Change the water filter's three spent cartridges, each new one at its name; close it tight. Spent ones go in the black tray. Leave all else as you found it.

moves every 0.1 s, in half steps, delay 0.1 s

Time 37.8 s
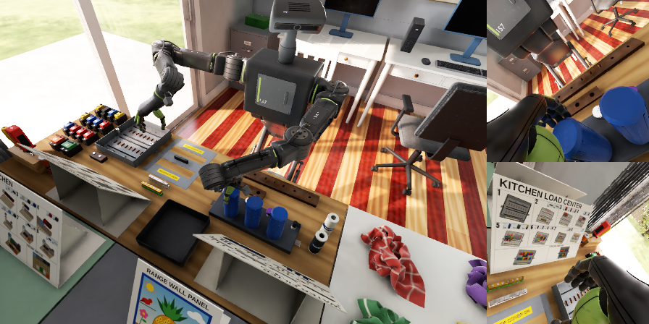C546 R418655442500600500402500479058t515511624i521583625m504584625r488584622l473586609e419613520 L498682386500600500457500410067t515494624i521413625m503412625r487412622l473410609e550628397

Li500505500r500505500l500504500
Lt500495500i500505500m500505500r500505500l499505500
Lt500496500m500504500l499504500
Lt500492500i500505500m500502500r500505500l500506500
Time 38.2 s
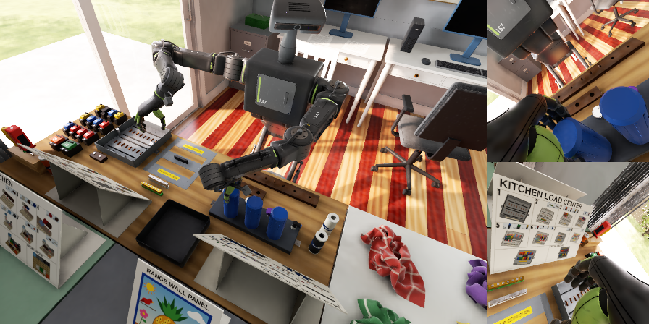C546 R418655442500600500402500479058t515511624i521583625m504584625r488584622l473586609e419613520 L498682386500600500457500410056t515489624i521418625m504418625r487418622l473416609e550628397

Lt501479497i500511499m500504499
Lt502469494i499516498m500507499
L504498501500498500500t501473495i499514498
L505498503500466500500t501476496m500509499r500503500l500503500e526498480
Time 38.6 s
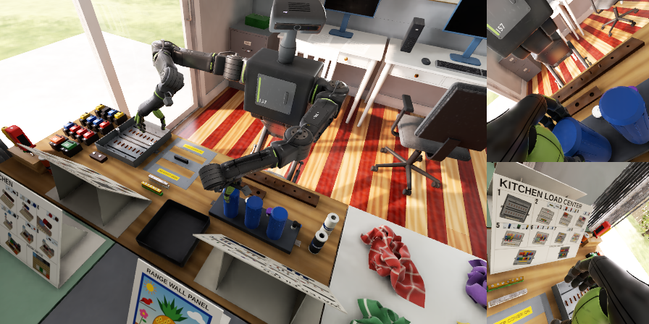C546 R418655442500600500402500479058t515511624i521583625m504584625r488584622l473586609e419613520 L498682386500600500457500410052t515486624i521419625m504418625r487422622l473421609e550628397

L505498503500418500500t501481497i500512499m500507499
L508498502500390500500t501485498i500510499m500505499e610510442
L506498502500382500500t501489499i500508500e625506450
L503498503500380500500t502492499i499506499m500504499
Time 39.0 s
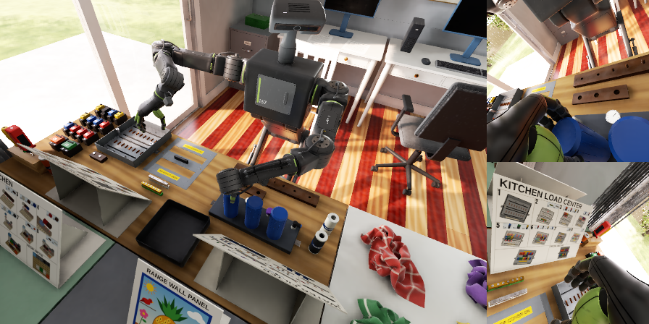C546 R419655442500600500402500479058t515511624i521583625m504584625r488584622l473586609e419613520 L499682386501600500518499402053t513486624i521419625m504418625r487425622l473424609e565629389

L503498503499380502500t503493500m500504500e617492473
L504498501499394502500t503493500e595474484
L502498501499410502500e569458491
L502498501499418502500t502492499i500508500m500505499
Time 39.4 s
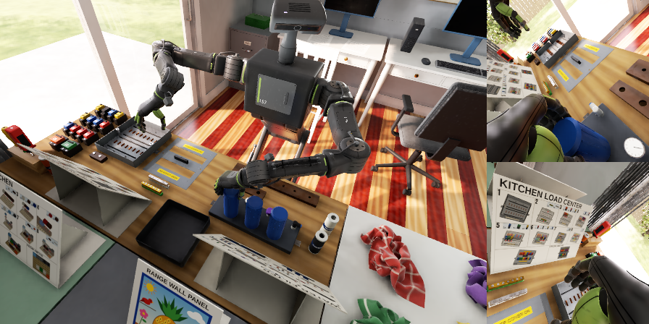C546 R419655442500600500402500479058t515511624i521583625m504584625r488584622l473586609e419613521 L498682387501600500585499447054t515487625i521419625m504418625r487425622l473424609e589626383

L502498501499426502500e529446501
L502498501499434502500
L502498501500438500500
L502498501500440500500e495476503
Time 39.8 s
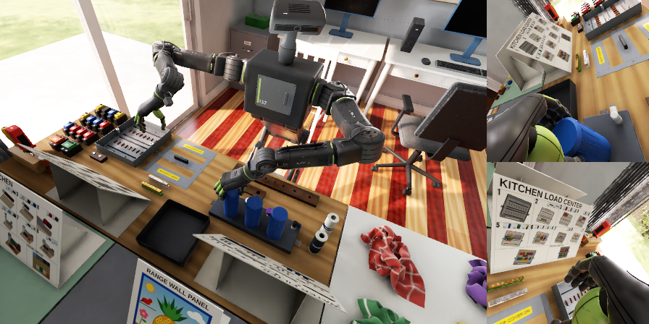C546 R418655442500600500402500479058t515511624i521583625m504584625r488584622l473586609e419614520 L498682387500600500600500498053t515487624i521419626m504418625r487425622l473424609e596615383

L504500501498434499500e494514498
L502500499498426499500
L502498499498420499500
L501498498499406498500
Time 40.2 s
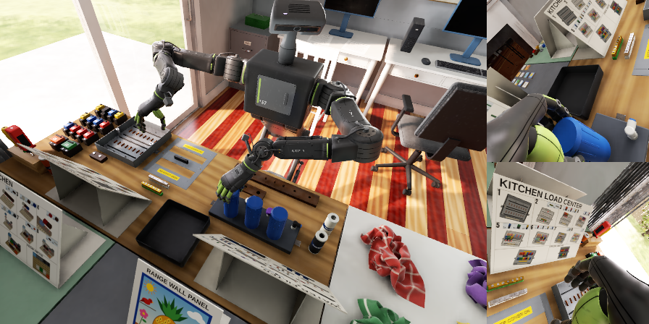C546 R419655442500600500402500479058t515511624i521583625m504584625r488584622l473586609e419614520 L498682387500600501588500547053t515487624i521419626m504418625r487425622l473424609e594614383

L501500498499392498500i499508499
L501498496498384499500t501491499e403508516
L501498496498380499500
L503498497499380498500i499506500e397516531
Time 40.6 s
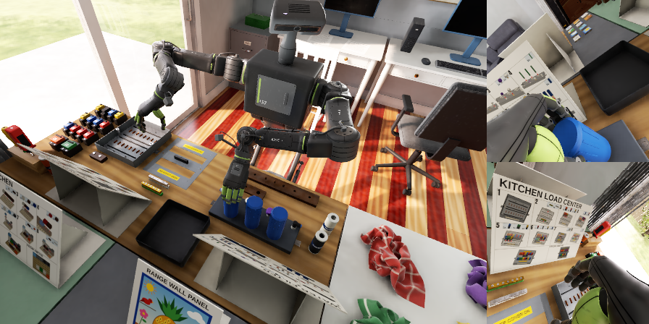C546 R418655442500600500402500479058t515511624i521583625m504584625r488584622l473586609e419614520 L497682386499600501526499597053t516488624i521420625m504419625r487425622l473424609e579616384

L503498497499382498500e403512537
L502498499499382498500e405492545
L503498497501382498500
L505498497500384500500e434524538
